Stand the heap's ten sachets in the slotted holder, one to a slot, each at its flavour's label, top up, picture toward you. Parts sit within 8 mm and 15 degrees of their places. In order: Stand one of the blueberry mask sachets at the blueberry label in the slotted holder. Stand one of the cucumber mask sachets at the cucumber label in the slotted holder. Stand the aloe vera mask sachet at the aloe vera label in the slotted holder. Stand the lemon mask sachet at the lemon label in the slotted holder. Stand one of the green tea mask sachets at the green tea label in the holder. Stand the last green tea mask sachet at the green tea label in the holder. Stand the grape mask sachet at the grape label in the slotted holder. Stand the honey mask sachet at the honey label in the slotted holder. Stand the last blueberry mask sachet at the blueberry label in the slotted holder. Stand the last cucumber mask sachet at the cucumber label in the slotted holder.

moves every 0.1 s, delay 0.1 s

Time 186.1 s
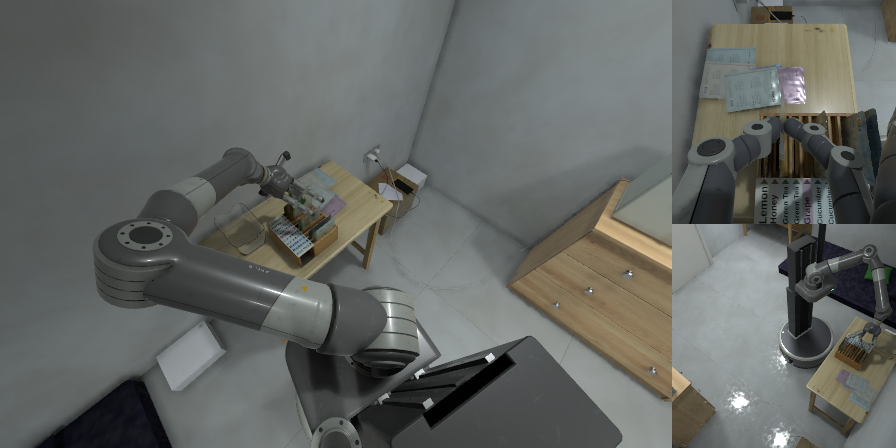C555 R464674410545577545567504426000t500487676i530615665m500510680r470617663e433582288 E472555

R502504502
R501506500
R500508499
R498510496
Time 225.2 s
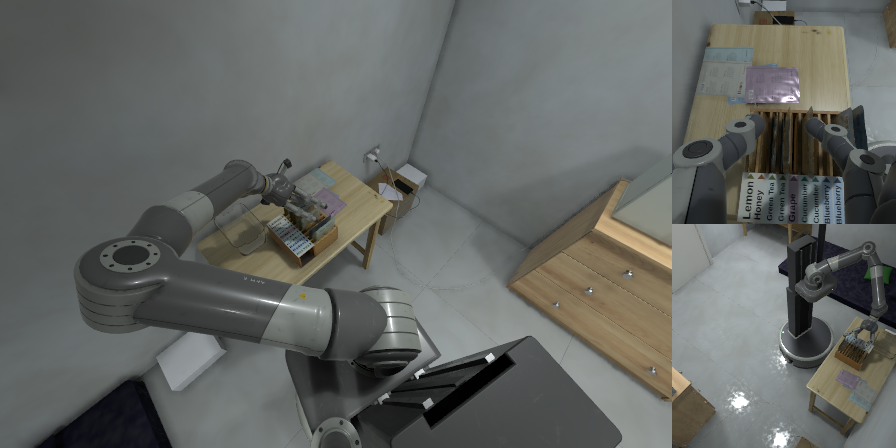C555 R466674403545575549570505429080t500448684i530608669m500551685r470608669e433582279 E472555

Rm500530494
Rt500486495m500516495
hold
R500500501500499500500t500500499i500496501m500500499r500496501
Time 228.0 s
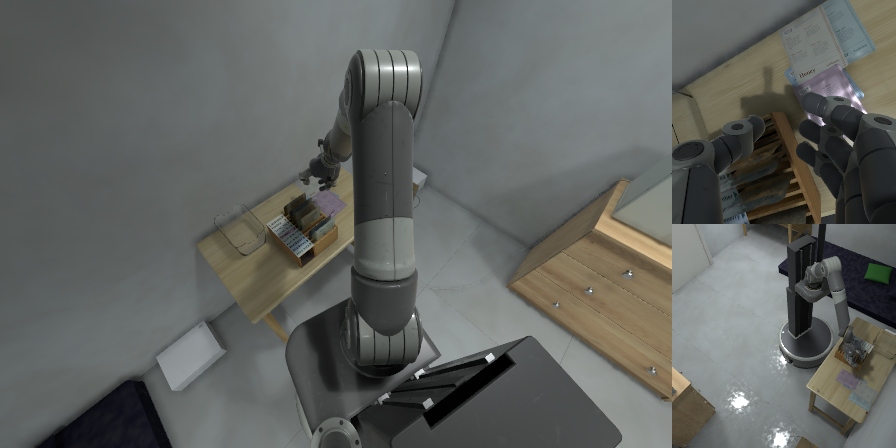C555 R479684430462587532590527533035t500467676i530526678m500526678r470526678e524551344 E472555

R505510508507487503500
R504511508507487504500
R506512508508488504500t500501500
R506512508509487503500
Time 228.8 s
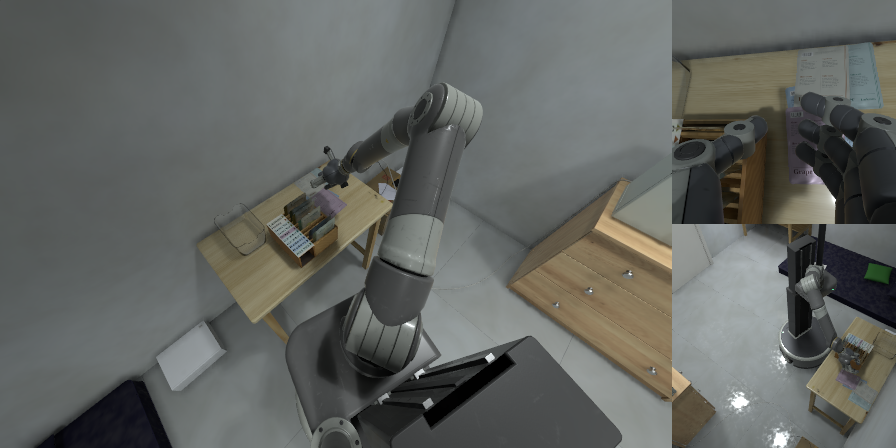C555 R483694437442575533566519572031t500471676i530525678m500525678r470525678e555573354 E472555

R507516510511486503500t500501500
R507516511512486503500
R506516511512486503500
R507516511512487502500
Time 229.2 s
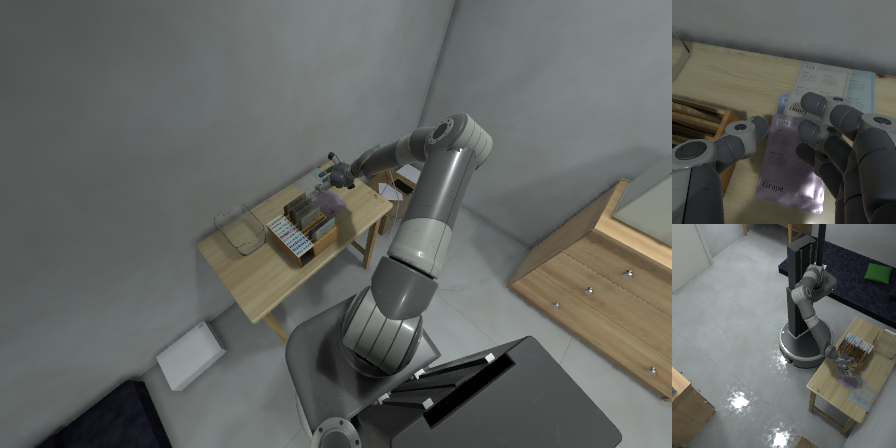C555 R486701443432566532548508587031t500472676i530525678m500525678r470525678e566590356 E472555

R504511507508492501500
hold
hold
hold
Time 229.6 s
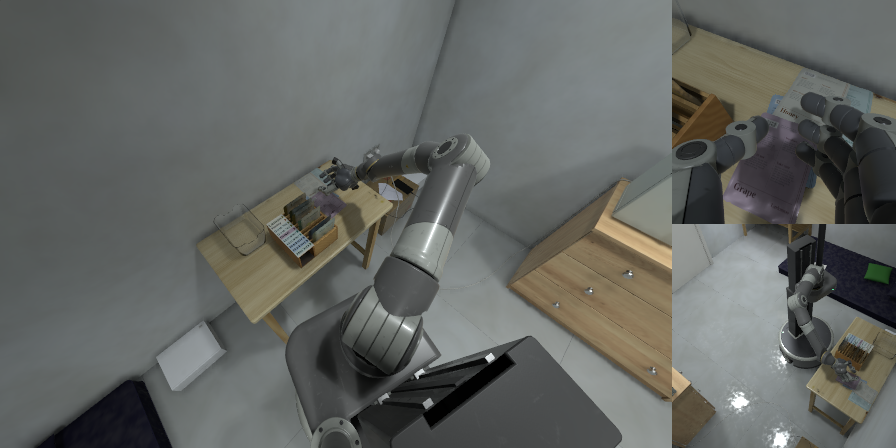C555 R487705445428562530539500592030t500472676i530525678m500525678r470525678e569596357 E472555

R493512503
R485523505
R482527505500499500500
R486524504
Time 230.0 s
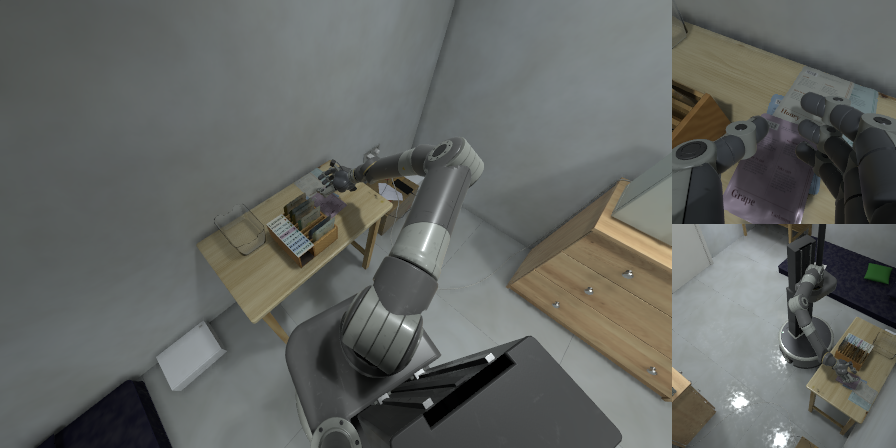C555 R483711446428562530539500592030t500472676i530525678m500525678r470525678e566603360 E472555

R491520502
R495516501
R498512501
R500508500
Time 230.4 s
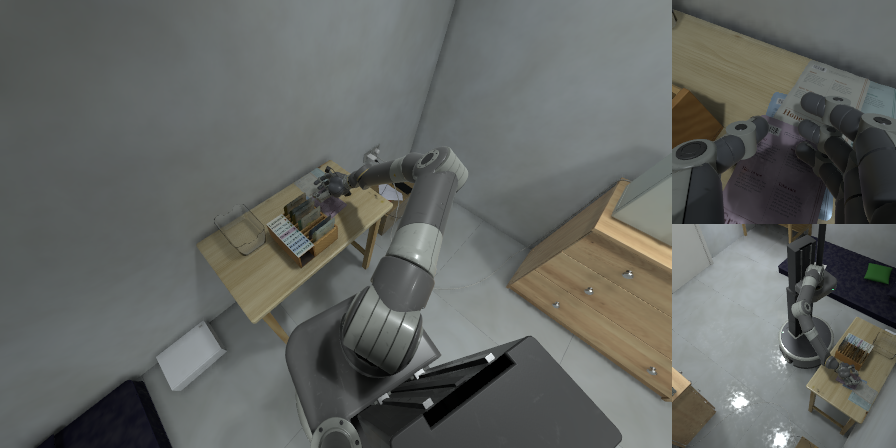C555 R480720447428562530538500592030t500472676i530525678m500525678r470525678e564610362 E472555

R500505499
R500502500
R500501500
hold
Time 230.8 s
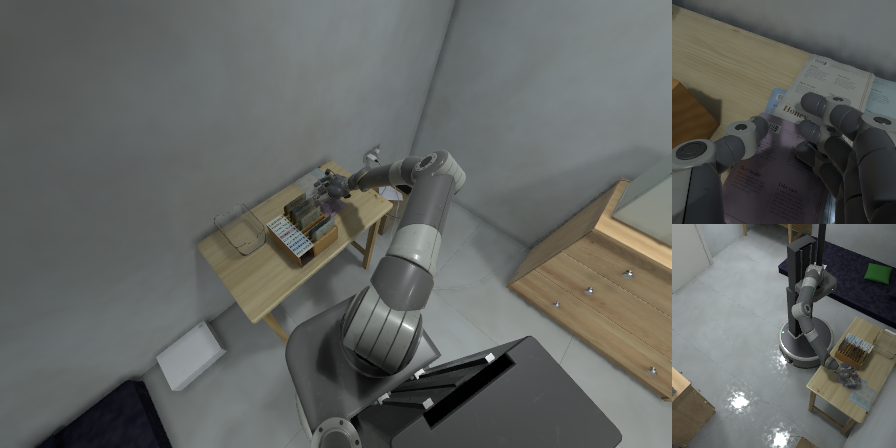C555 R480721447428562530538500592030t500472676i530525678m500525678r470525678e564612362 E472555

R504500499
R508500499500501500500
R511500498
R511499498500501500500
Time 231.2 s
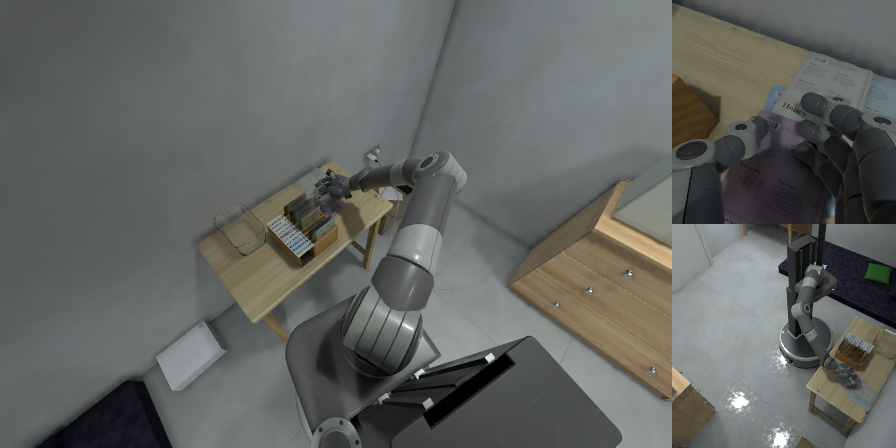C555 R482722447428562531539500592030t500472676i530525678m500525678r470525678e566611361 E472555

R507499499
hold
hold
R506500499500501500500
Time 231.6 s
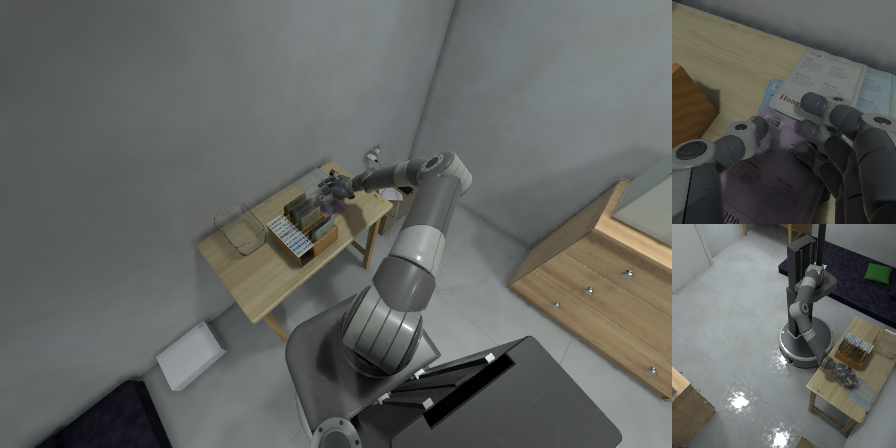C555 R484721446428562531540500592030t500472676i530525678m500525678r470525678e567611361 E472555

R511500498
R513500498500501500500
R512500498499501500500
R511500497499501500500
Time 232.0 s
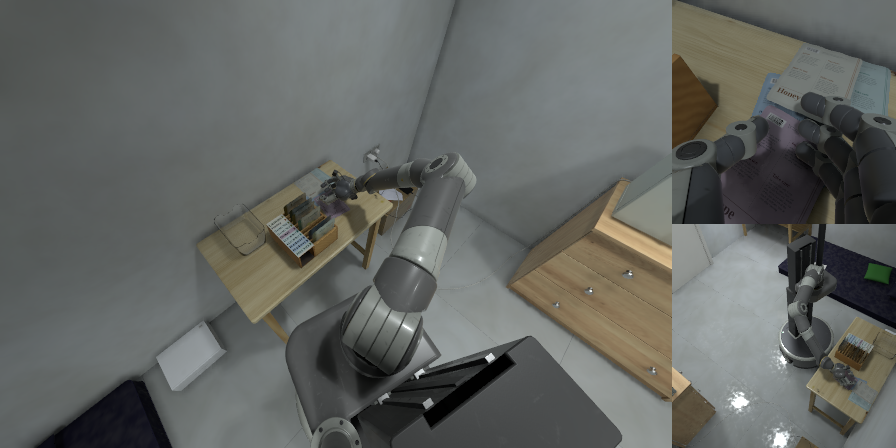C555 R489722446429562532541500591030t500472676i530525678m500525678r470525678e570610359 E472555

R512500497500501500500
R513500498500502500500
R512499498
R512499498500501500500
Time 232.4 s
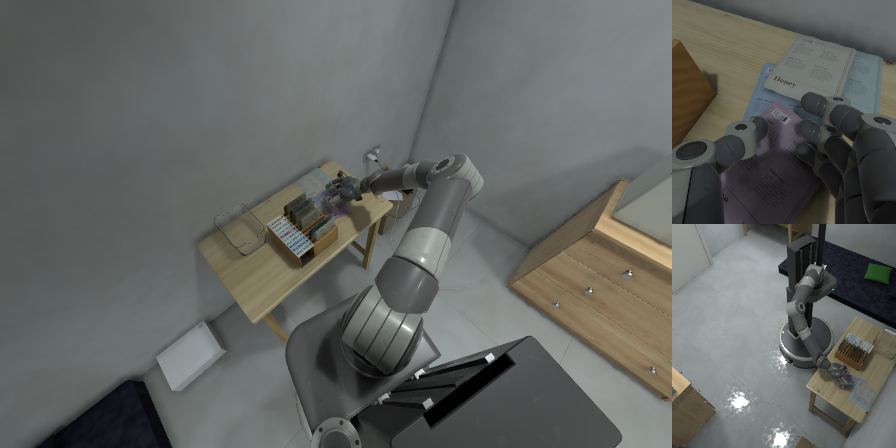C555 R494721445430562534543500590030t500472676i530525678m500525678r470525678e573610357 E472555

R512500498500501499500
R511500499
R511500500500501500500
R509501500
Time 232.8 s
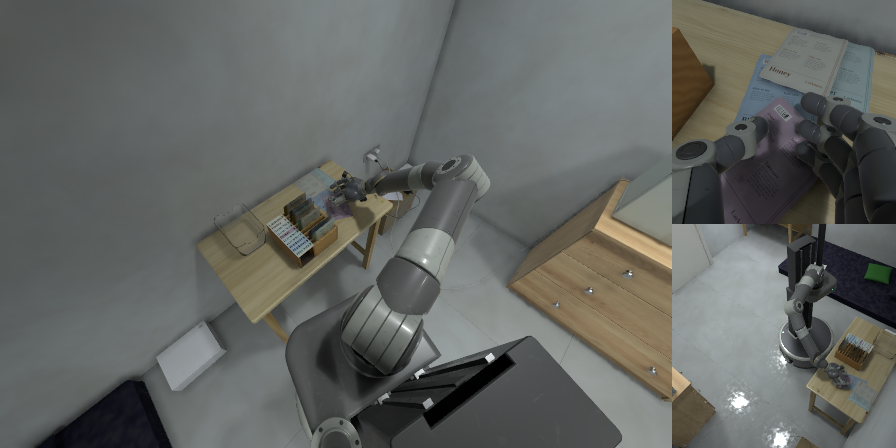C555 R499721444430563534544500590030t500472676i530525678m500525678r470525678e576609355 E472555

R506503499500501500500
R504505500
R505505500
R508504500500501500500
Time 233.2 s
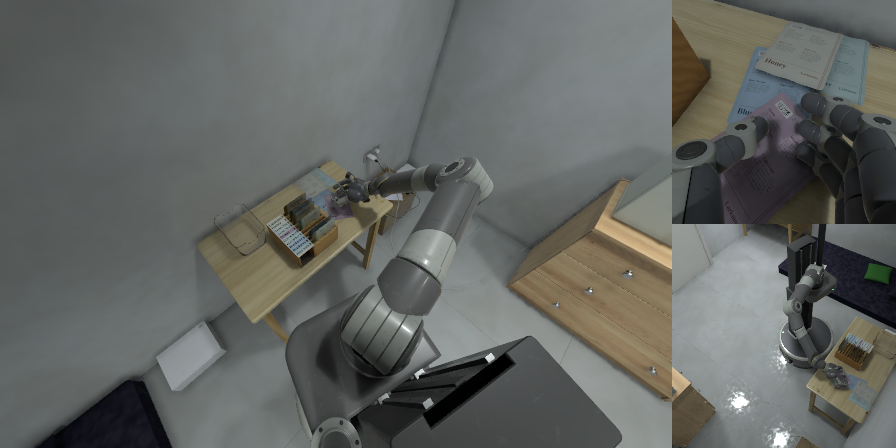C555 R502723444431563535546500589030t500472676i530525678m500525678r470525678e577610354 E472555

R512502501
R518501502499502499500
R524501503499503499500
R529501504500503500500
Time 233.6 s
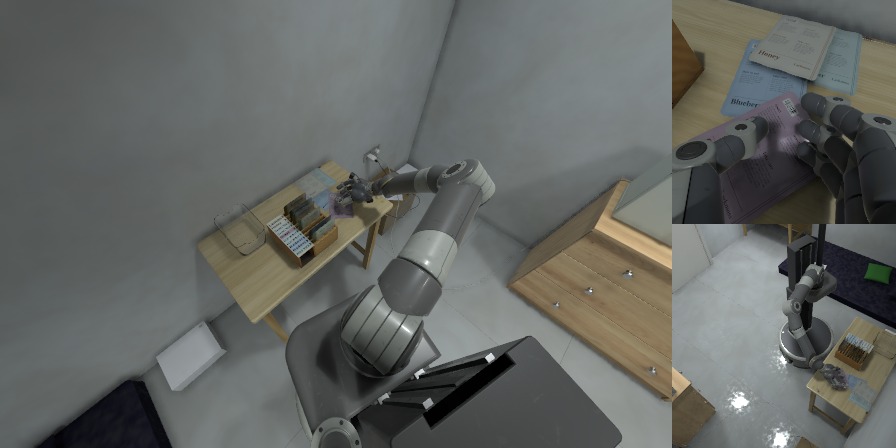C555 R508723445432564537548500588030t500472676i530525678m500525678r470525678e579610353 E472555

R533501505500503500500
R535501501499503500500r500501500
R535501496499504499500
R533500488500504499500
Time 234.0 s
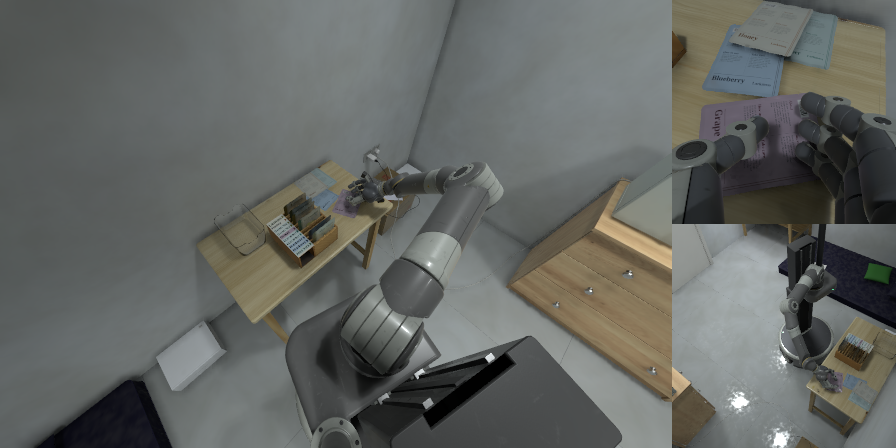C555 R523724446434564540552500586030t500472676i530525678m500525678r470525678e584610349 E472555

R530500482500504500500r500501500
R526500477500504500500r500501500
R522500474499503499500r500501500
R515500469499503499500
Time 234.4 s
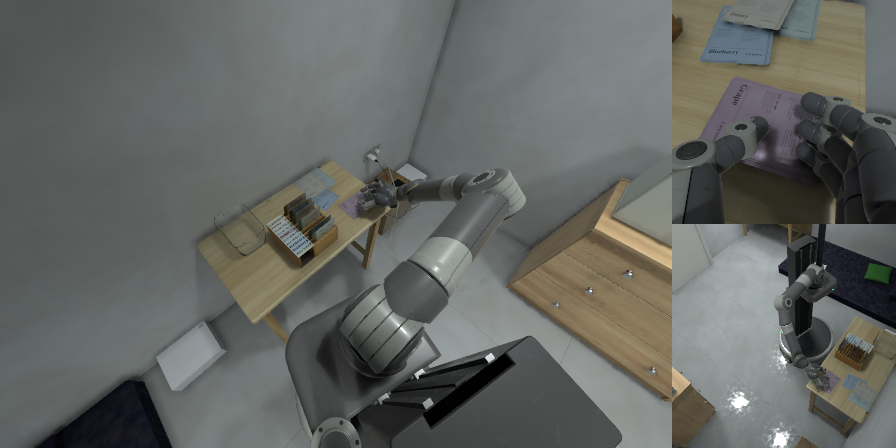C555 R536724438437564544557500582030t500472676i530525678m500525678r470526678e593607340 E472555

R509500467499503500500
R505499470500503500500
R503500474500502500500r500499500
R502500479499502500500
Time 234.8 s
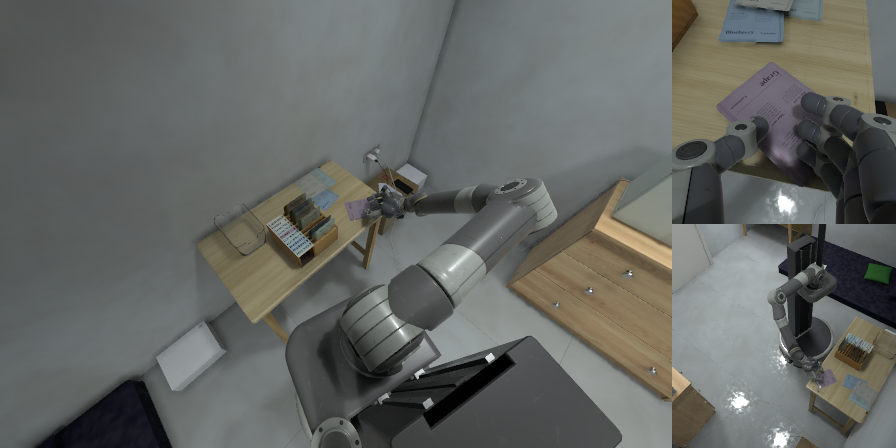C555 R540724425440565547561500579030t500472676i530525678m500525678r470526678e601604329 E472555

R501499486
R500495493
R497490499500500500500
R488490503
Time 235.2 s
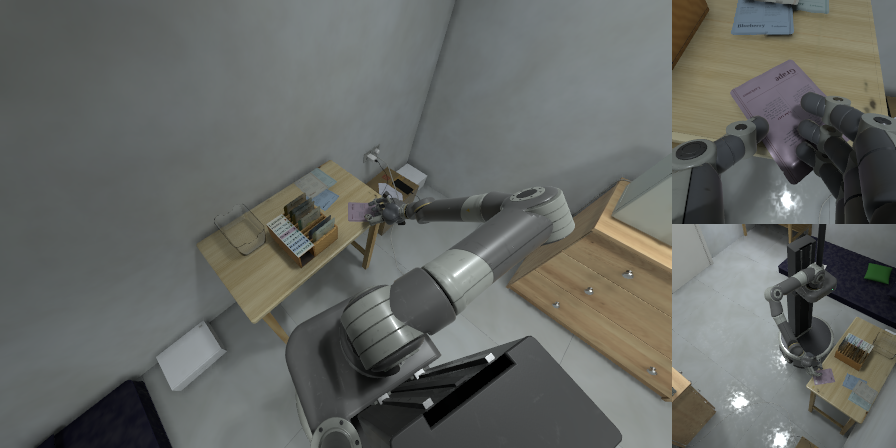C555 R540722419441565547562500578030t500472676i530525678m500525678r470525678e603602325 E472555

R479492505
R473494507
R473495507
R483498504
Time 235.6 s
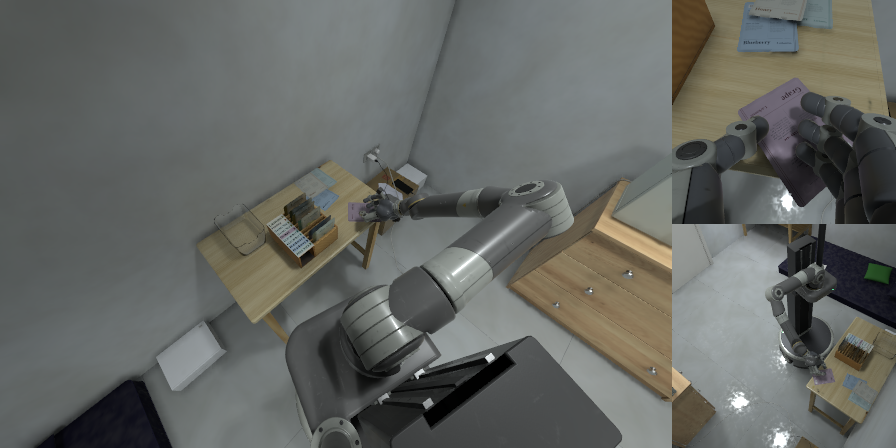C555 R531719422441565547562500578030t500472676i530525678m500525678r470525678e600601329 E472555

R495499502
hold
hold
R499507503500498501500
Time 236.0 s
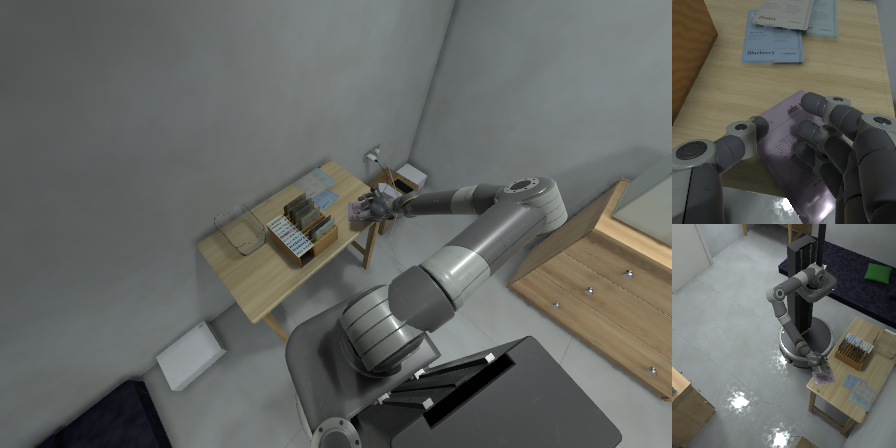C555 R528718423441566547562500578030t500472676i530525678m500525678r470525678e600601330 E472555

R498513505501497501500
R499513504
R500508501
R500504499
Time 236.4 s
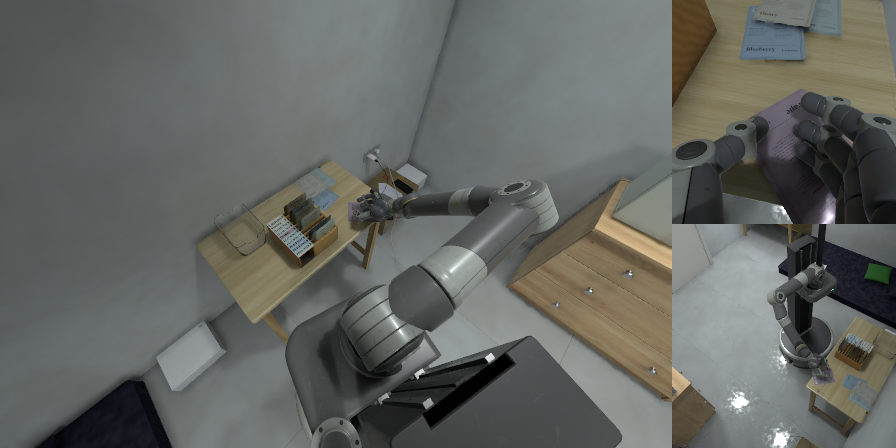C555 R528723424439565546560500580030t500472676i530525678m500525678r470525678e599606332 E472555

R501502499
R504501497
R507501493
R511501488499501500500
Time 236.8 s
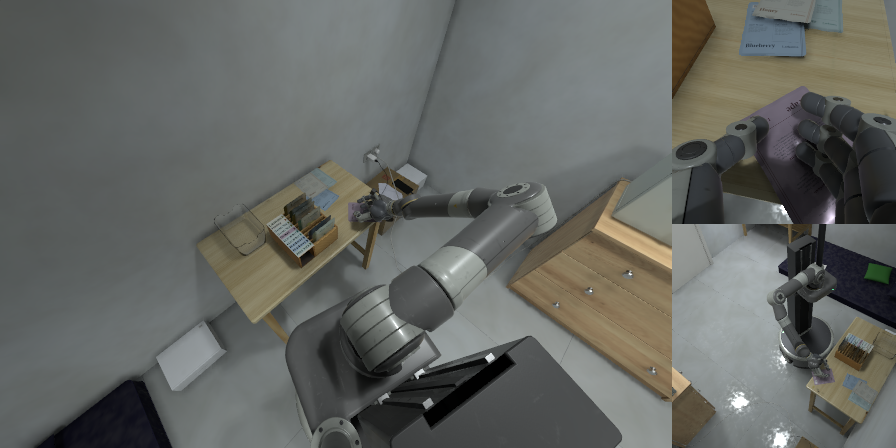C555 R529724423439565546560500580030t500472676i530525678m500525678r470525678e601606330 E472555

R513500485499502500500r500501500
R513500487
R510499490500501500500
R505493494
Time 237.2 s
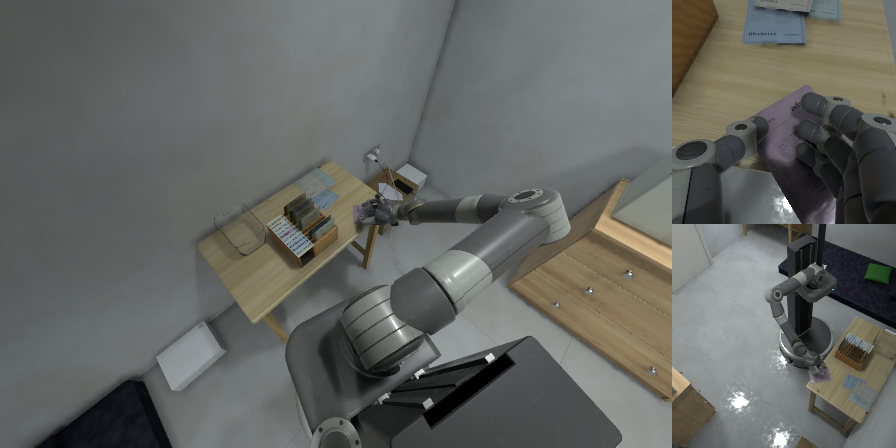C555 R534724418440565547562500579030t500472676i530525678m500525678r470526678e604605325 E472555

R501488498
R499491500
hold
hold
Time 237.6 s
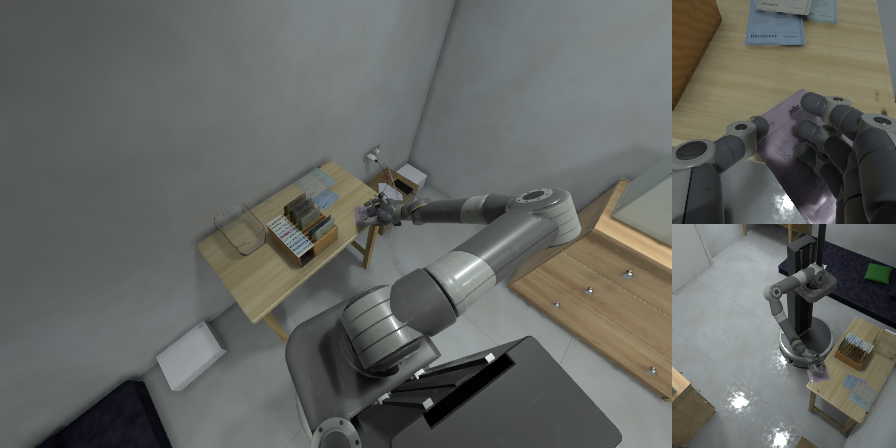C555 R535720417441565547562500578030t500472676i530525678m500525678r470526678e604602324 E472555

hold
Ri500501500m500501500
Rt500491504i500514503m500510503r500513503
Rt500472507i500547504m500524504r500546504
Rt500449504i500579491m500545504r500578492
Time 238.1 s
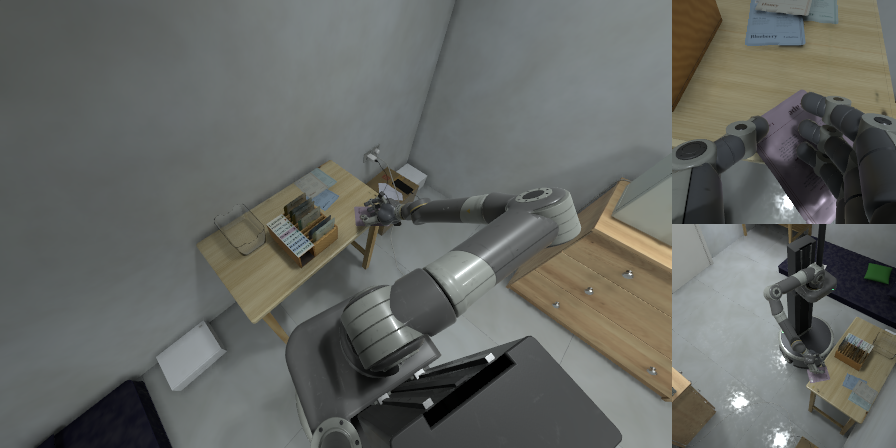C555 R535720417440565547562500578038t500468677i530532680m500530680r470532680e604602324 E472555

Rt500449499i500582477m500545501r500582478
Rt500460495i500556476m500535497r500556476
Rt500476494m500520496
Ri500511492m500515496r500511491
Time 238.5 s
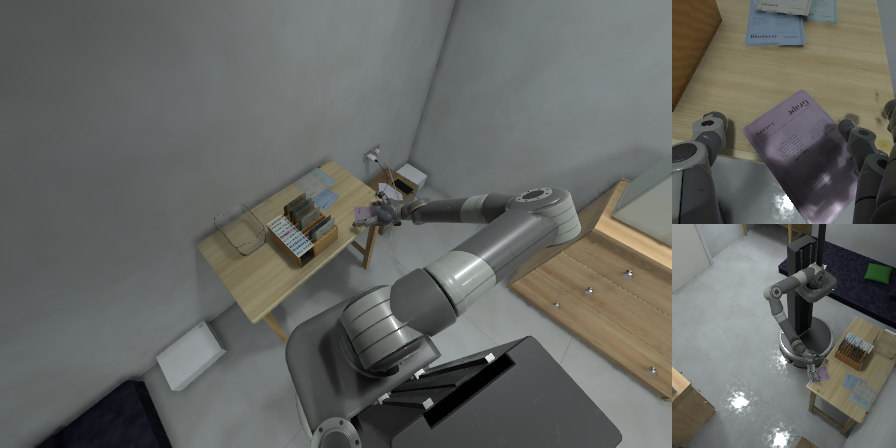C555 R535720417440565547562500578138t500417679i530618662m500578682r470617663e604602324 E472555

Rt500493497
R503500499t500500498m500500498
R517500491498502503500t500510499m500491499
R531501483497504507500m500490499
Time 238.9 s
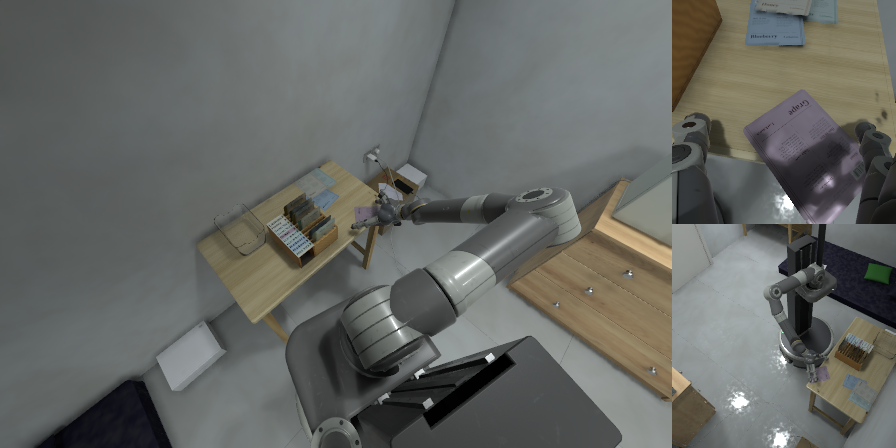C555 R536720416440565547562501578152t500410676i530625657m500586679r470624657e605602322 E472555

R538501479497505509500t500511499m500490499
R538502479497505509500t500508499m500489499
R537502481496505509500t500508500m500488500
R535502482496505510500t500506500m500488500
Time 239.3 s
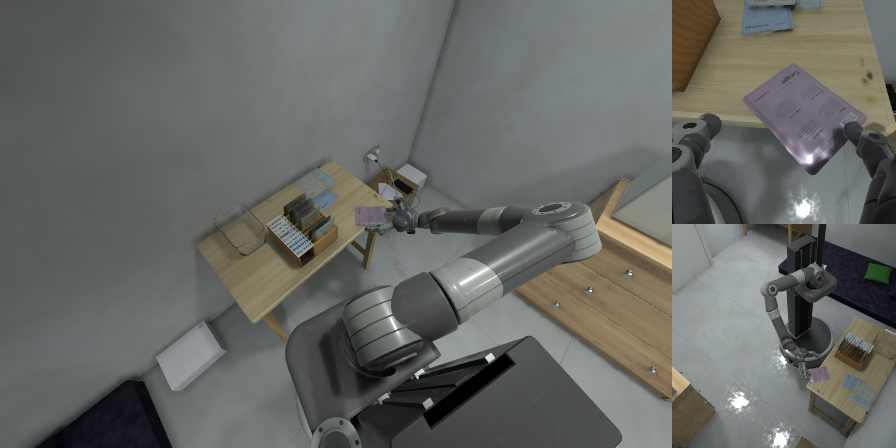C555 R553721407436560549568513573125t500423676i530625657m500572678r470624657e610603312 E472555

R529502487496505511500t500507500m500487500
R522504491495506512500t500507500m500488500
R513505497494507513500t500508500m500488500
R508505501494508514500t500508500m500488500
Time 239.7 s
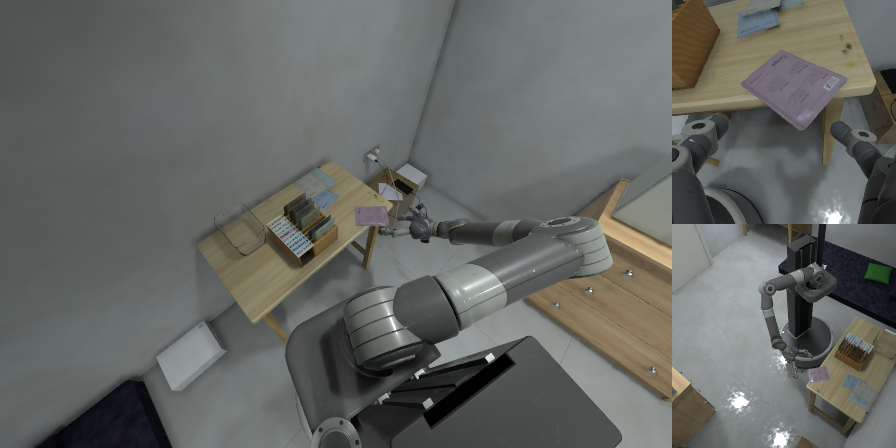C555 R564722402431552550570530565103t500431676i530625657m500557678r470624657e612608308 E472555

R506505504495508514500t500509500m500488500
R506505504495508514500t500509500m500488500
R505505503494508515500t500510500m500488500
R505505503494509515500t500510500m500488500
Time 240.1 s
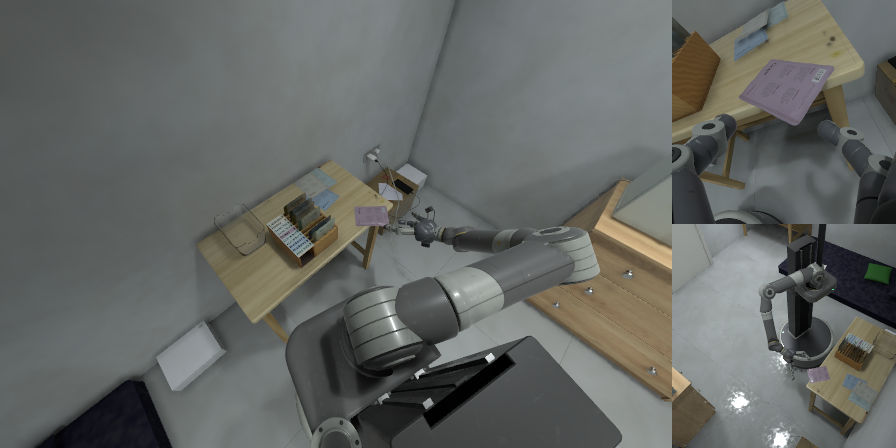C555 R567724404427541555568551553081t500440676i530625657m500544678r470624657e613616308 E472555

R505505503494509515500t500510500m500488500
R505505503494508515500t500510500m500488500
R505505503495508514500t500511500m500495500
R504505502495509514500t500512500m500495500
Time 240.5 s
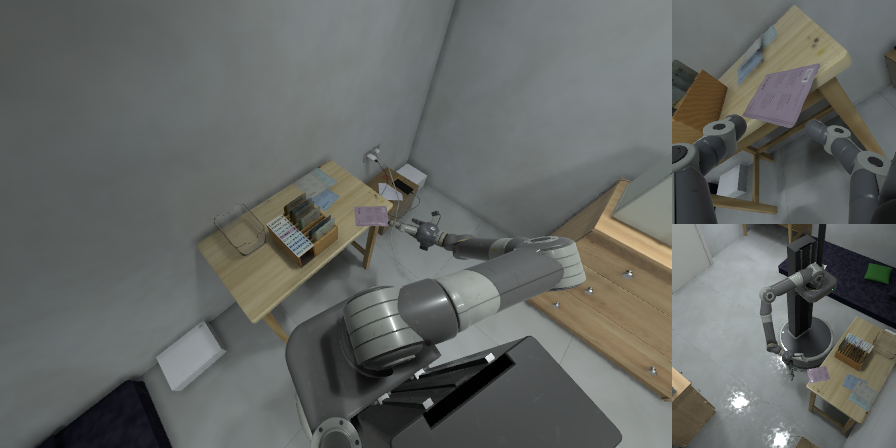C555 R569726405426530561560570538056t500450676i530625657m500530678r470624657e613625308 E472555

R502506501494509515500t500512500m500497500e498514503
R501507501494508515500t500512500e496512508
R499508501494508514500t500513499e498514502
R499508500494509515500t500502499m500497499r500500501e499516497
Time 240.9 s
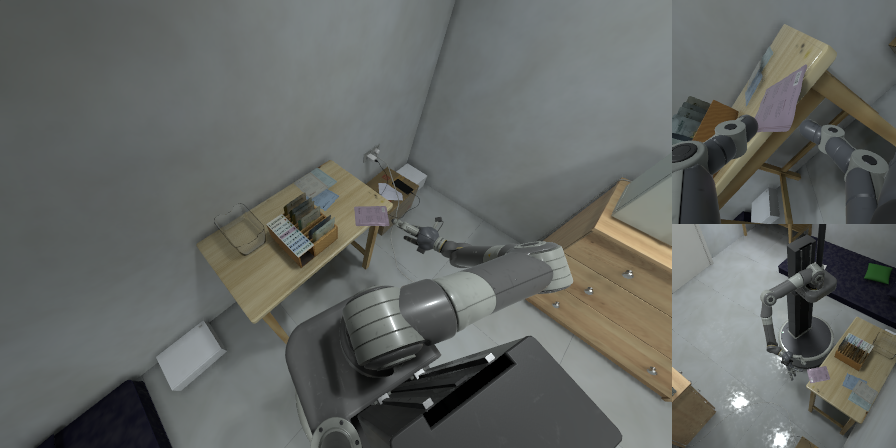C555 R570728406429520567546585524040t500463676i530625657m500526678r470624657e612631309 E472555

R499508499494509515500t500501499i500498502m500496499r500496503
R498507500494508514500t500501500i500500499m500500501r500500501e498513500
R497508500494508515500t500503500i500499501m500499500r500498501e496511505
R498508500495509514500i500498502r500501499e496511504
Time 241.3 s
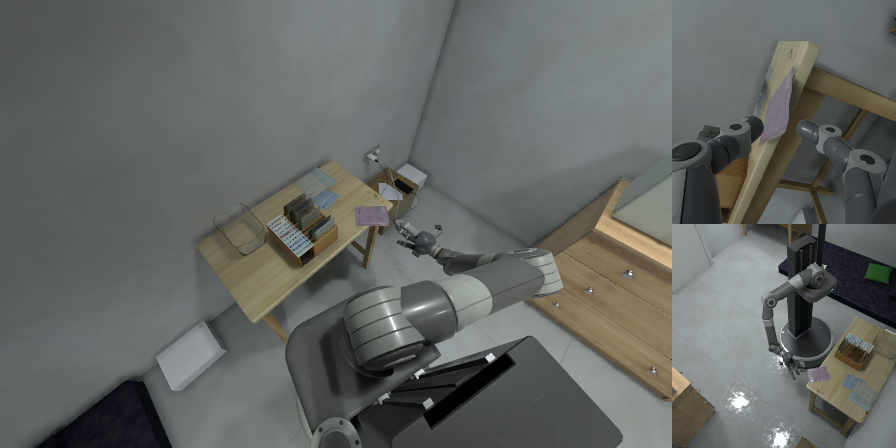C555 R570731406434511575528596510034t500467676i530623659m500524678r470620661e611636310 E472555

R496507502495508513500i500503497m500501500r500504496e498512498
R494505505496506511500i500502498m500499500e498511498
R490503510497505508500t500501500i500500499m500498500r500504497
R487501514497504505500i500503497m500499500r500505495
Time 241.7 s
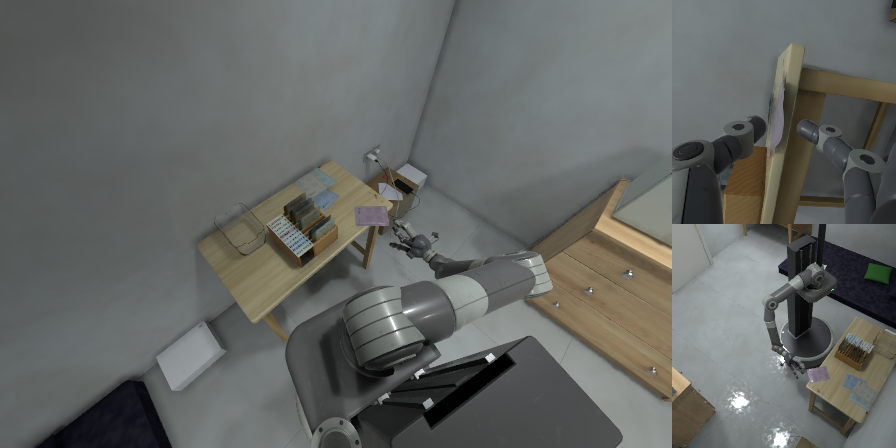C555 R568734408441505581510599501032t500469676i530621660m500524678r470619662e610641310 E472555

R485501516498502504500t500502500i500502498m500499500r500503497
R485500518499502503500t500503500i500506495m500503500r500503497
R485500518499502503500i500503497
R486500516499502502500i500505496
